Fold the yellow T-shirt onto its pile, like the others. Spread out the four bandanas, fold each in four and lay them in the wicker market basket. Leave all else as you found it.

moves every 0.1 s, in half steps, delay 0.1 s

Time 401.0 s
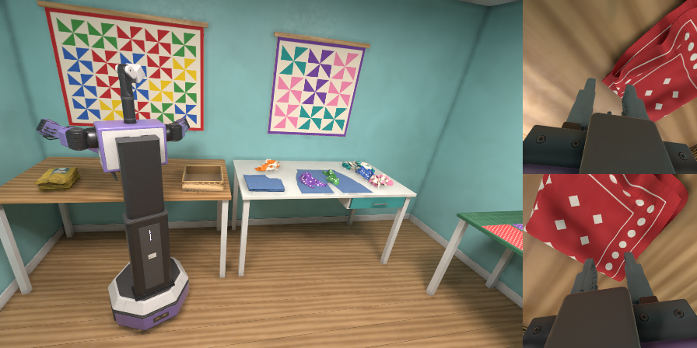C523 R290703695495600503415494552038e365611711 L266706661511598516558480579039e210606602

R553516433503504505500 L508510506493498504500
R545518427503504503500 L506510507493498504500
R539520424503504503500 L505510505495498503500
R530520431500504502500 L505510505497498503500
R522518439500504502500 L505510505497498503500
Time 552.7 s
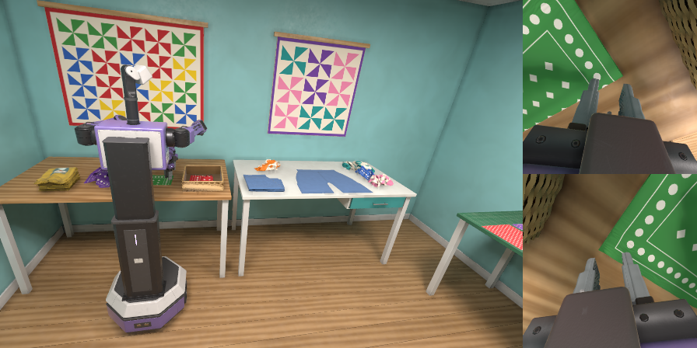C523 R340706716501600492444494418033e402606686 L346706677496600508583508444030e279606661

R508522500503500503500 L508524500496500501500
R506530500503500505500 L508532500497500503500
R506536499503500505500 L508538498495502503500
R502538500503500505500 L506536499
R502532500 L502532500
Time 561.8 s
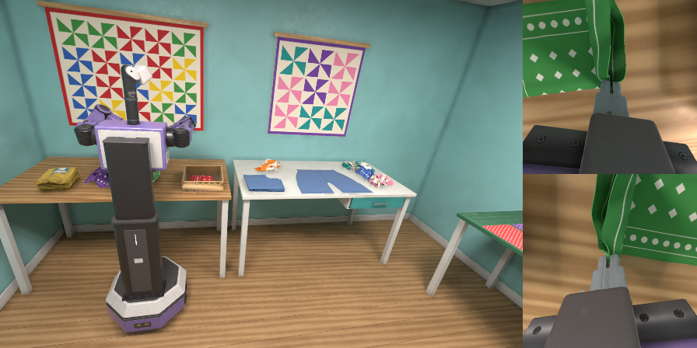C523 R316691709509598483411500455003e381602686 L322690674502596529599502488002e252590657

R452492491499532494500 L450492490506468492500
R463496493499524496500 L461494491505474495500
R478498495500514498500 L476498496
R491500498500506500500
hold
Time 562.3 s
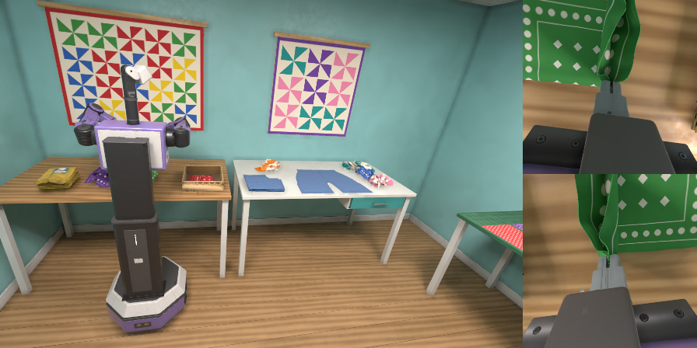C523 R307689707509598480403504476003e372604684 L313688672500594534599496510002e244588654

hold
hold
hold
hold
R502498501 B500500501
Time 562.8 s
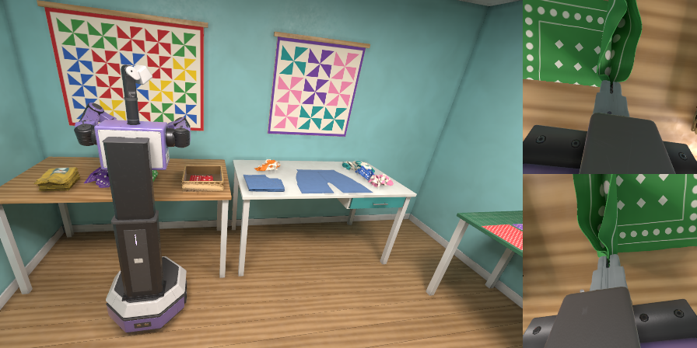C523 R306689707509598480403504476003e372604684 L312688673499594534599497510002e244588654

R504498501 L502500500 B500500503
R506500500500502500500 L504500501 B500500505
R506500499 B501500507
R508500500 L506500500500502500500 B501500509
R511500501500502500500 L508500500 B501500511
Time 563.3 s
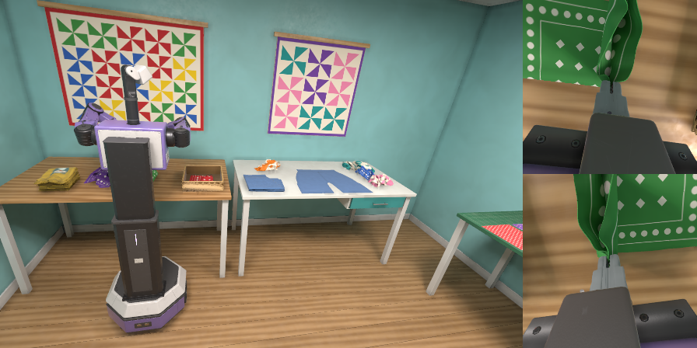C523 R306689706509598480403504476003e371603685 L312688673499594534599497512002e243588653

R515500502500504500500 L510500499500504500500 B501500512
R519500501500506500500 L514500498 B501500514
R521500503500506500500 L516500500500504500500 B501500516
R526500504500506500500 L519500501500506500500 B501500518
R528500503500506500500 L519500503500508500500e508508506 B501500519
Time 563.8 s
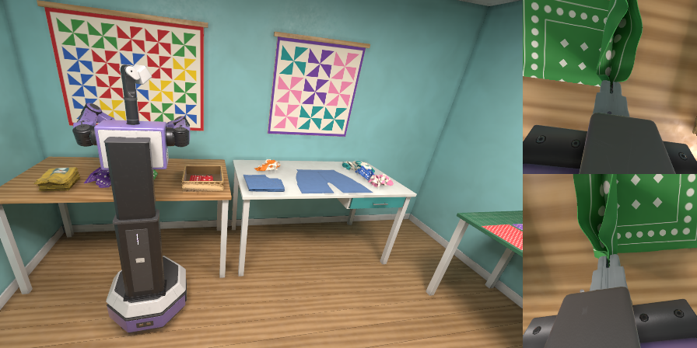C523 R304689706509598480403504474003e371603688 L310688672498594534599497514002e242588651

R532500504500508500500 L521500503500508500500 B502500520
R536500503500508500500 L526500504500508500500 B502500521
R538500505500508500500 L530500503500508498500 B502500522
R541500506500508498500 L532500504500508498500 B501500523
R543498506500510498500 L532498502502508500500 B502500524
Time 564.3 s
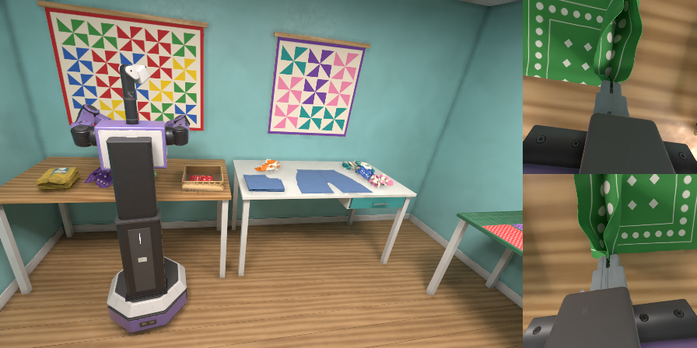C523 R302689706509598481404503473003e370601693 L309688672498594534599497515002e240590646

R543498506500510500500 L530500503502510500500 B502500525
R545500507500510500500 L532500504500510500500 B502500525
R547500507500510500500 L533500506500512500500 B502500525
R550500508500512500500 L536498505500512500500 B502500525
R550500508500512500500 L536500505500512500500 B502500526
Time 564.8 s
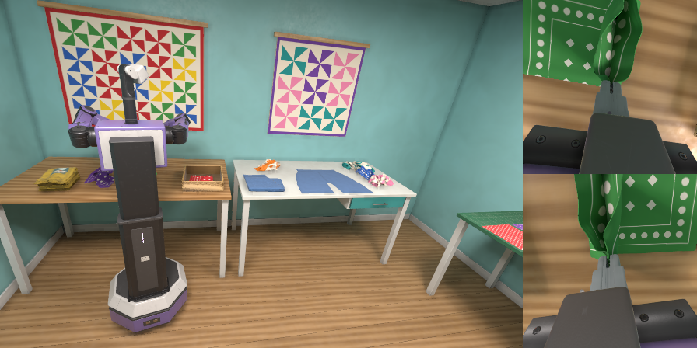C523 R300689705510598481404504471003e369600699 L308688672498594534599497516002e240590641

R550500508500512500500 L536500505500510500500 B501500526
R547500507500510498500 L534500506500510500500 B502500525
R549500506500512498500 L536500503500510500500 B502500524
R550500508500512500500 L536500505500512498500 B502500524
R548500510500512500500 L536500505500512498500 B501500523
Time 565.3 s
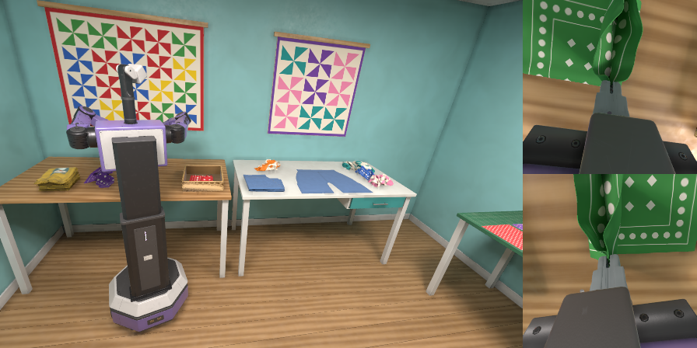C523 R300689705510598481404504471003e369598706 L308688671497594534599497517002e240591636

R548498509500510500500 L534498506500510500500 B502500522
R545498507500510500500 L532498504500510500500 B502500521
R543500508500510500500 L530500505500510500500 B502500520
R541500508500510498500 L528500505500510500500 B501500518
R539500507500510498500 L528500505500508500500 B501500517
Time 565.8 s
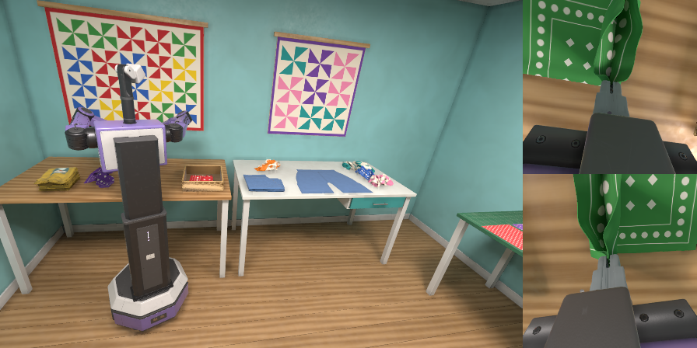C523 R301689706509598481404504472003e370597710 L308688672498594534599497516002e241592632

R538500505500508500500 L528500503500508500500 B501500516
R534500506500508500500 L526500504502508500500 B501500514
R530500505500506500500 L524500504502508500500 B501500512
R528500505500506500500 L521500503500506500500 B501500510
R524500504500506500500 L517500504500506500500 B501500508
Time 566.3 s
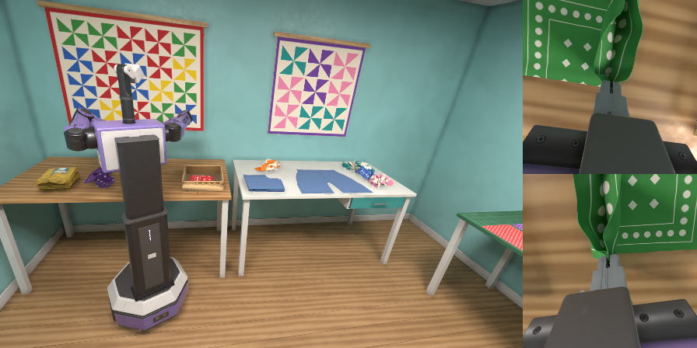C523 R302689706509598481404504473003e371596712 L309688672498594534599497515002e242593630

R522500505 L515500502 B500500506
R517498504500504498500 L513498503500504500500 B500500505
R515498502 L511498501
R511498501500504500500 L508500500500502500500
R509500502 L506500500500502500500
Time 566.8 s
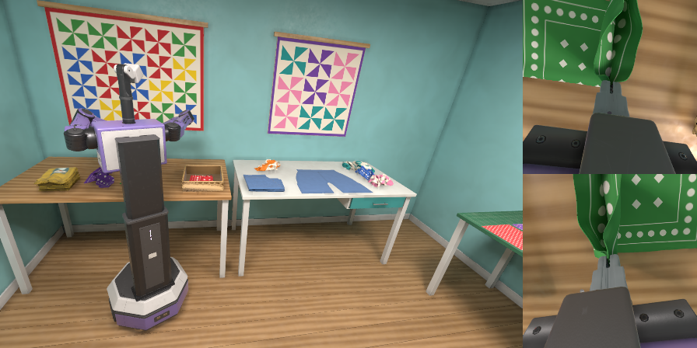C523 R304689706510598480403504474003e373596713 L311688672498594534599497513002e244593629

R507500502
hold
R502500500
L500500500
hold
